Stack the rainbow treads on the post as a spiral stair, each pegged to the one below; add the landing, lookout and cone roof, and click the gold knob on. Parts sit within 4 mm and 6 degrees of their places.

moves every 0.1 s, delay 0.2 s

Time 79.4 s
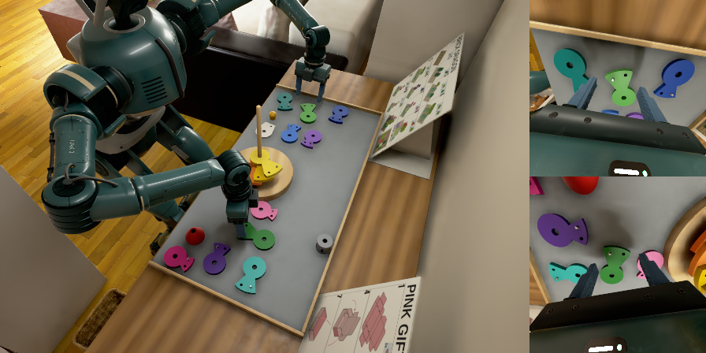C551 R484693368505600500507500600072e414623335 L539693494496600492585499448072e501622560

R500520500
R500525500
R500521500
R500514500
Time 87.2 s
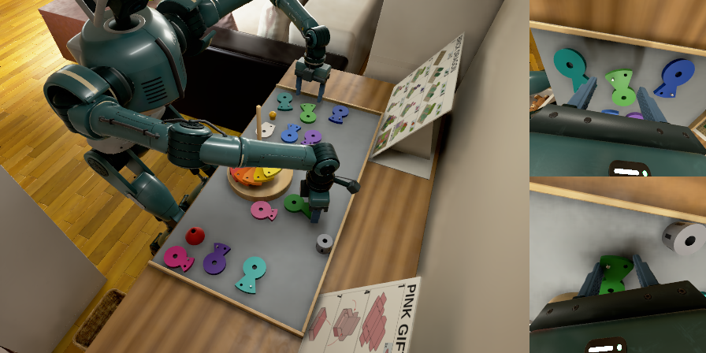C551 R532701380501600499494500400053e459627373 L539693494496600492585500448072e501622560

R500508500
R499505500
hold
R500501500
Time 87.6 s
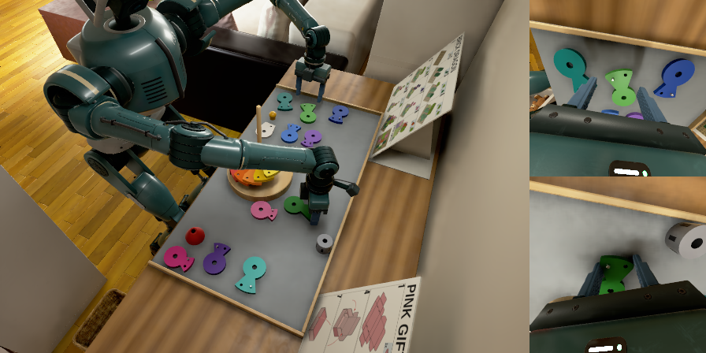C551 R532704380501600500494500400053e460629374 L539693494496600492585500448072e501622560

hold
R500501500500500500525
hold
hold
R500496500
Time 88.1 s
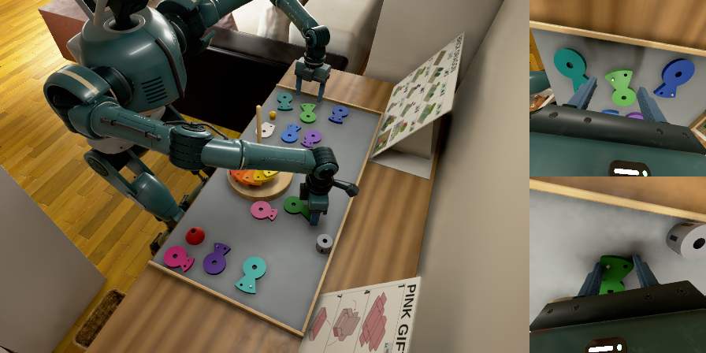C551 R532704380501600499494499400055e460629374 L539693494496600492585500448072e501622560

R500490500
R500482500500500502500
R500478500501500504500
R500479500500500503500
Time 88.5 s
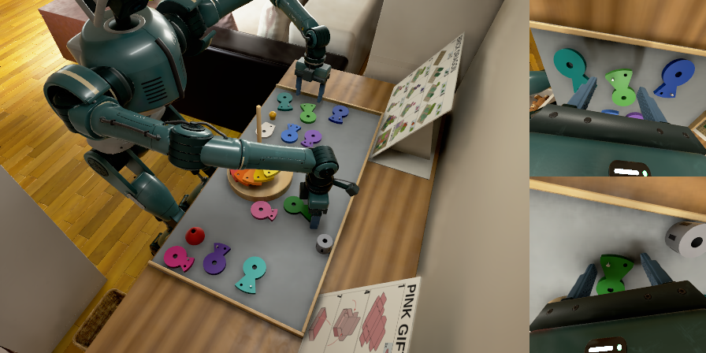C551 R532702380501600499494499400078e459628374 L539693494496600492585500448072e501622560

R500484500500500502500
R500490501
R501494500
hold
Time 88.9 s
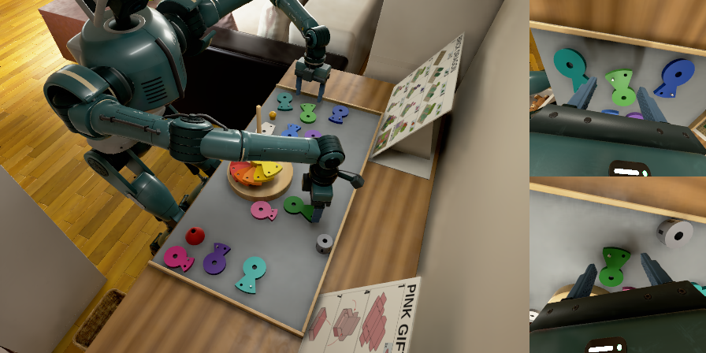C551 R532694380496600500494500400078e460625376 L539693494496600492585500448072e501622560

hold
hold
R500506500500500500494
R500512500
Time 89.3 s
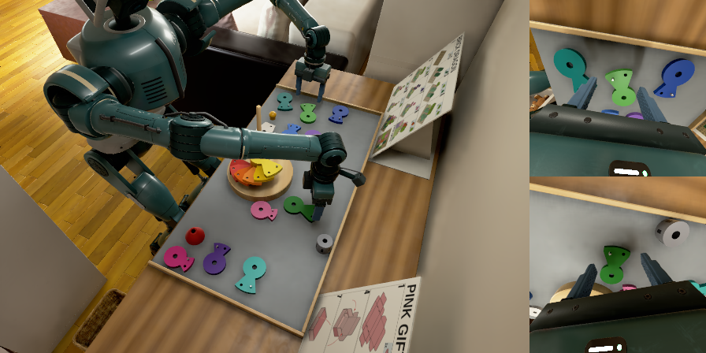C551 R532692380496600500494500400078e460624376 L539693494496600492585500448072e501622560

R500520500
R500525500
R500522500
R500515500
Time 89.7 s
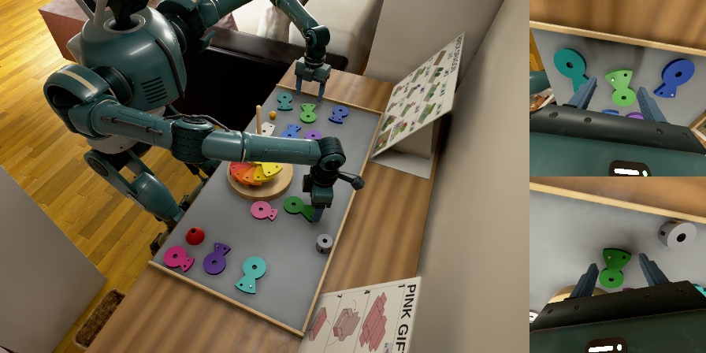C551 R532697380496600500494500400072e461627377 L539693494496600492585500448072e501622560

R500507500
hold
hold
R500500500500500500460
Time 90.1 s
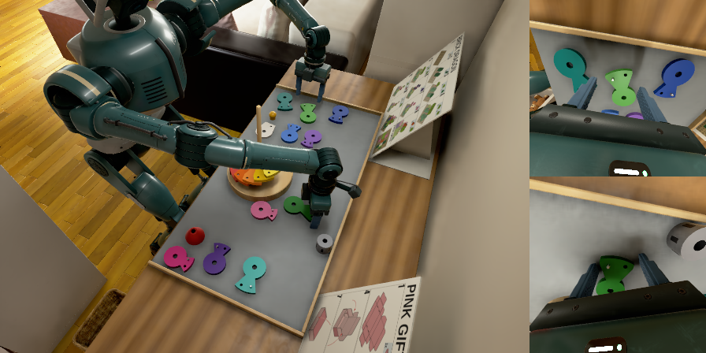C551 R532704380496600500494500400072e461632378 L539693494496600492585500448072e501622560

R500500500500500500460
R500500500500500500460
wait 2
R500500500500500500460
R500500500500500500460
R500500500500500500490
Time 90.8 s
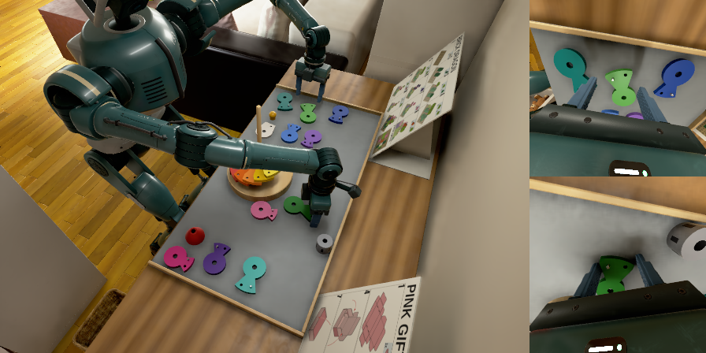C551 R532704380496600500494500400058e461632378 L539693494496600492585500448072e501622560

R500499500500500500490
R500493500500500500490
R500485501
R499471502e498478497
